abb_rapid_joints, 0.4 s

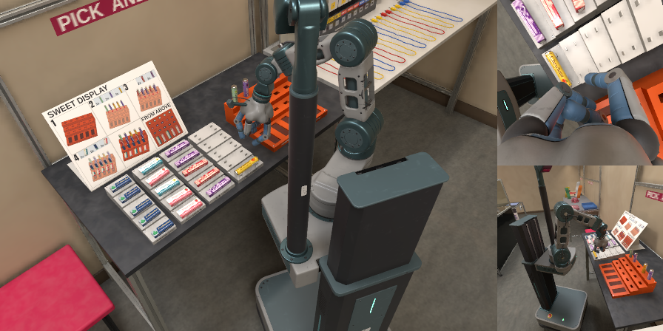R joints 51 -88 4 124 -18 40 99, 391 148 952, 0 30 -95, 66 -72 -23, 0, tips 0 23 126, 24 0 158, 0 -18 94, -24 0 158. Torso joints 576. Base. Camera -615 425 1875, 68 -18 -71, -31 -95 -6
MoveAbsJ [50.7,-87.6,3.9,123.9,-18.2,39.9,99.0], vmax, fine, tool0;
g_MoveTo 0.0;
Set_thumb [0.0,23.3,126.2];
Set_index [24.3,0.0,157.7];
Set_middle [0.0,-17.6,94.1];
Set_ring [-24.1,0.0,157.7];
Set_torso [575.7];
Set_base [0.0,0.0,0.0];

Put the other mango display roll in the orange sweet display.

MoveAbsJ [52.4,-82.7,7.7,126.0,-32.0,37.4,112.6], vmax, fine, tool0;
g_MoveTo 0.2;
Set_thumb [0.0,29.1,119.6];
Set_index [24.4,0.0,157.6];
Set_middle [0.0,-22.8,95.2];
Set_ring [-24.4,0.0,158.5];
